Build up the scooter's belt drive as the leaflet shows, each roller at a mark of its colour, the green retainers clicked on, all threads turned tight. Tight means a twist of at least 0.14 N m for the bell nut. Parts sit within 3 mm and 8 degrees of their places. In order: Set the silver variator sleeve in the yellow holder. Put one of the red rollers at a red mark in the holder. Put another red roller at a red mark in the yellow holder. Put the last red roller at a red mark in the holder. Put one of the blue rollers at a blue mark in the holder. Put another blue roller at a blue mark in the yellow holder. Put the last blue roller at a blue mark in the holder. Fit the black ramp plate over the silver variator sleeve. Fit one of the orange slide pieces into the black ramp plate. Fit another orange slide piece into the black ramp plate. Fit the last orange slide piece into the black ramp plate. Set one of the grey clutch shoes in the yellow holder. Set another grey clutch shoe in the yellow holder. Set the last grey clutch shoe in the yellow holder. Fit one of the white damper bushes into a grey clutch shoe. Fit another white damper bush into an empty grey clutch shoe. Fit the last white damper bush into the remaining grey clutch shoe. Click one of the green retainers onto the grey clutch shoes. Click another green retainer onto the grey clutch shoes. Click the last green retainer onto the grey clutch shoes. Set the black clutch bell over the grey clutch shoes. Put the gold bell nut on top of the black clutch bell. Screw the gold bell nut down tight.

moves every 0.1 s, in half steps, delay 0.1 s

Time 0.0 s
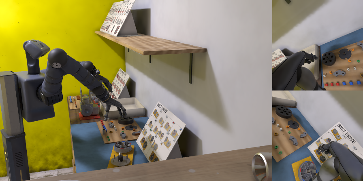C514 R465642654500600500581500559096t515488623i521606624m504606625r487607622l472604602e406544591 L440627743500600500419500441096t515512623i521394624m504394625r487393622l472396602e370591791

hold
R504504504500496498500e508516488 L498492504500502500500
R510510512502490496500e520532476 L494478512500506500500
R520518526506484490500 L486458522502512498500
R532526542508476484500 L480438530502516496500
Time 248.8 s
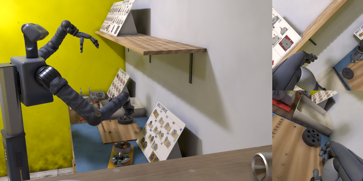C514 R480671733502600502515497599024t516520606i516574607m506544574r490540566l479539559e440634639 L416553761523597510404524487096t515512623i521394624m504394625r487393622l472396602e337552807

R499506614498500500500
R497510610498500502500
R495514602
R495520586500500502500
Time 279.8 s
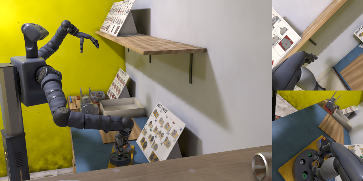C514 R475676610499600500492500600013t514533623i523560624m506561624r490540563l479539557e406614572 L416552760523597510404524487096t515512623i521394624m504394625r487393622l472396602e337552807

R500498500500610498500i499493499m499490496r500500497l501501497e396526485
R498498500500610498500
R498498500500610498500t503519494i499493498m499489496r500500497l500500498e406554519
R500498500500606498500m500489495l500500498e416584547
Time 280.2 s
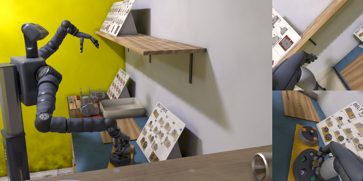C514 R475676610499600500567501574011t515534623i523559625m505561625r491540560l479540554e385622572 L416553761523597510404524487096t515512623i521394624m504394625r487393622l472396602e337552807

R500498500500606498500i499492497m500488495r499501497l500500498e435582559
R500498500500608500500
R500498500498610500500t501517494l500501498e479584582
R500498498498610498500
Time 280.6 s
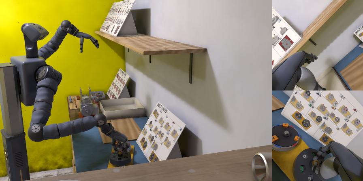C514 R475676611499600500600501504011t516534624i524559625m506561625r490541557l479540552e375639586 L416553761523597510404524487096t515512623i521394624m504394625r487393622l472396602e337552807

R500498498498610498500t501516494i499493497m500489495r500501499l500501499
R498498498498608500500
R498498498500598500500
R498496498498560500500t499516494r500501499l500501500
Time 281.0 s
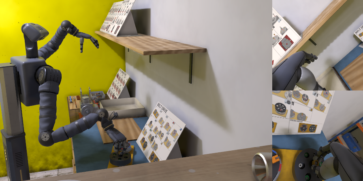C514 R475676611500600501573500432011t517534624i524560624m506561625r490542557l478541551e382654609 L416553761523597510404524487096t515512623i521394624m504394625r487393622l472396602e337552807

Rt499514495i498494498m500491496
Rt498511497i498495499m500492497
Rt499514495i498494498m499491496
R498498498t499511496i499495498m499493497
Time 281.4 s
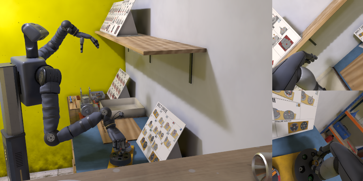C514 R475675611500600500566500425012t516533624i523560625m506561625r490543556l478542551e384655611 L416553761523597510404524487096t515512623i521394624m504394625r487393622l472396602e337552807

R500498500t500503499i500498499m500498499
R500498500500488500500t500499500i500501500m501501500
R500500500500450500500t500498500i500502500m501502500
R500500500500410500500t500497500i500504500m500503500e451456410
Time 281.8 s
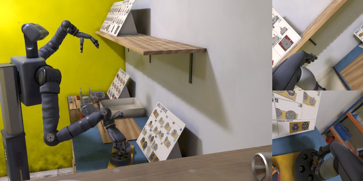C514 R476676611500600500578500437015t517531624i523561624m507562625r490543556l478542551e382653607 L416553761523597510404524487096t515512623i521394624m504394625r487393622l472396602e337552807

R500500500502394500500m500503500
R500498498502392500500t500498500i500501500
R500498500502390498500t500499500
R500498500502390498500t499499500i500501500m500501500r500500503l501498502
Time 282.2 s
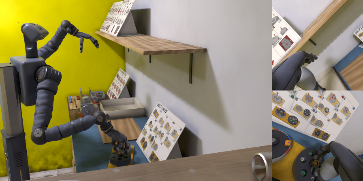C514 R475676611499600499599501512020t517529624i524564624m507565625r490543556l478542551e376637584 L416552760523597510404524487096t515512623i521394624m504394625r487393622l472396602e337552807

R500498500502394500500t499498500i500502501m500501500r500499504l500499503e535414424
R502498500502396500500r500498507l501498506
R502498500502394498500i500502500l500500504
R502498500502392500500i500501500m500501500r500500503l500500502e580468491
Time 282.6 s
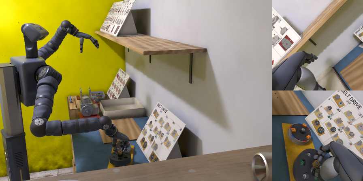C514 R475676611500600499560501580024t516527624i524566625m507566625r490541563l479540556e387622572 L416553761523597510404524487096t515512623i521394624m504394625r487393622l472396602e337552807

R502498500502392500500t499500500r500500502l500500502
R502498502502392500500r500500502
R502498500502392500500
R502498500500392500500t500499500i500496500m500496500r500500502l501499502
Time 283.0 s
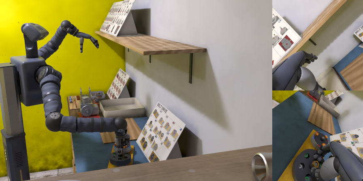C514 R475676611500600500483500599025t515527624i524567625m507567625r490541565l478540558e408616574 L416553761523597510404524487096t515512623i521394624m504394625r487393622l472396602e337552807

R500498500500392500500
R500498498500408500500i500495500m500495500
R500498498500484500500t500502500i500499500m499500500
R498502502500564500500t501510499i499497499m499497499r500500498l500500498
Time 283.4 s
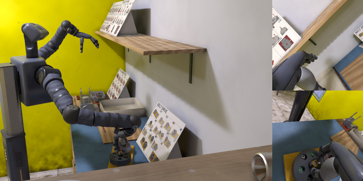C514 R476675611500600500436500577021t515526624i524563625m507562625r490541566l479539560e421610578 L416553761523597510404524487096t515512623i521394624m504394625r487393622l472396602e337552807

R496502500500602500500t500504500i500499500m500498500r500499500l500500499
R498498498500608500500t499500500m501500500l500501500e404528469
R498498498500610500500t501507498i500497499m500498499r500500499l500501500
R500498500500610500500t502516495i499492497m499494497r500500497l500500498
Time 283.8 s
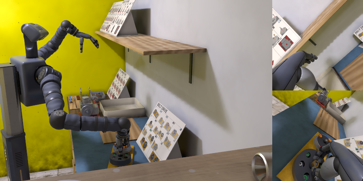C514 R475676611499600499508501600017t514529624i524561625m507561625r490540566l479540559e401616572 L416552760523597510404524487096t515512623i521394624m504394625r487393622l472396602e337552807

R500498502500608498500t503521493i498490496m499491496l500500497
R500498502500604498500i499493498r500500497e412532505
R502498500500602498500t502519494i499492498m500491497r500500497l501501498e424548525
R502498502500600498500m500490496r500500497l501501498e436558539
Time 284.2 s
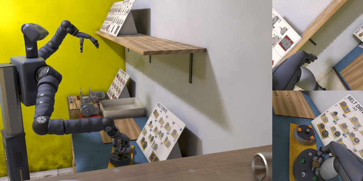C514 R475676611499600500577501564012t515533623i524558624m506560624r490540562l479540556e383624573 L416552760523597510404524487096t515512623i521394624m504394625r487393622l472396602e337552807

R502498502500602498500t502519494i498491497m500489496r500500497l501501498
R500498502500604498500r500500497l500500498e471582570
R500498500498608500500
R500498500498610500500t502515495i499493498m499490496l500500498
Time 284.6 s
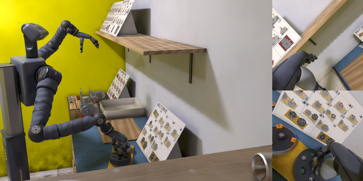C514 R475676611500600500600500492011t514533624i523558625m507560625r491540559l479540553e376641588 L416553761523597510404524487096t515512623i521394624m504394625r487393622l472396602e337552807

R500498500498608500500t501507498i499497499m499495498l500501500
R500498500500606500500t500499500i500500499m500501500r500500501l500500501
R500498500500544500500t500498500i500501500m500502500
R500500500498456502500t500497500i500503500m500503500
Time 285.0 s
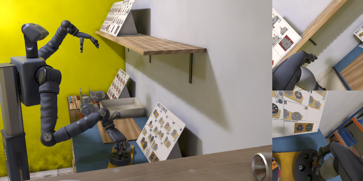C514 R476675611501600501576500435014t514531624i524559624m507563626r491540559l479541554e382653606 L416553761523597510404524487096t515512623i521394624m504394625r487393622l472396602e337552807

R498500498498406502500t500496500i500504500m500503499
R496500498500392500500e463424392
R498500500502390500500i500503500m500502500
R500500500502390500500i500503500r500500501l501500501
